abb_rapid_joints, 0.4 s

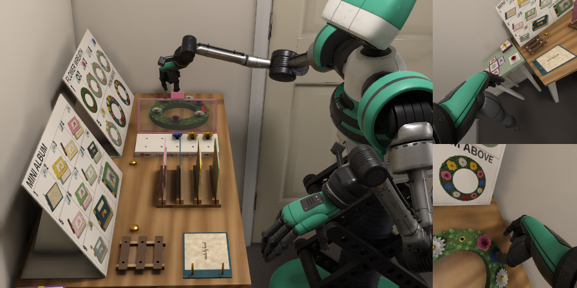R joints 39 50 -11 78 20 -83 49, 556 -561 52, -6 -3 -100, 57 -82 -1, 27, tips 14 17 124, 15 75 125, 7 44 74, -10 41 66, -22 39 59. L joints 3 43 53 126 63 -107 -4, 358 475 205, 0 0 -100, -100 0 0, 96, tips 15 12 123, 21 -106 124, 4 -106 125, -13 -107 122, -28 -104 102. Torso joints 209. Base. Camera 630 1263 924, -12 -85 -52, -99 12 3
T_ROB_R: MoveAbsJ [38.6,50.1,-10.7,77.7,19.8,-82.7,49.3], vmax, fine, tool0;
T_ROB_R: g_MoveTo 27.3;
T_ROB_R: Set_thumb [14.0,17.1,123.9];
T_ROB_R: Set_index [14.8,74.9,125.3];
T_ROB_R: Set_middle [6.6,43.8,74.2];
T_ROB_R: Set_ring [-9.9,40.7,66.3];
T_ROB_R: Set_little [-21.7,39.5,59.0];
T_ROB_L: MoveAbsJ [2.8,43.1,52.7,125.7,62.5,-106.6,-4.4], vmax, fine, tool0;
T_ROB_L: g_MoveTo 96.0;
T_ROB_L: Set_thumb [15.0,12.0,123.1];
T_ROB_L: Set_index [21.1,-105.6,124.2];
T_ROB_L: Set_middle [4.0,-106.2,125.3];
T_ROB_L: Set_ring [-12.6,-106.9,121.5];
T_ROB_L: Set_little [-28.2,-104.4,102.2];
Set_torso [209.3];
Set_base [0.0,0.0,0.0];

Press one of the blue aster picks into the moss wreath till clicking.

T_ROB_R: MoveAbsJ [38.7,51.0,-10.0,80.6,20.0,-85.3,49.5], vmax, fine, tool0;
T_ROB_R: g_MoveTo 33.8;
T_ROB_R: Set_thumb [16.2,13.0,125.1];
T_ROB_R: Set_index [14.8,80.9,125.3];
T_ROB_R: Set_middle [6.6,44.0,73.7];
T_ROB_R: Set_ring [-9.9,40.7,66.4];
T_ROB_R: Set_little [-20.8,38.7,59.6];
T_ROB_L: MoveAbsJ [2.9,43.3,52.8,125.7,62.7,-106.7,-4.3], vmax, fine, tool0;
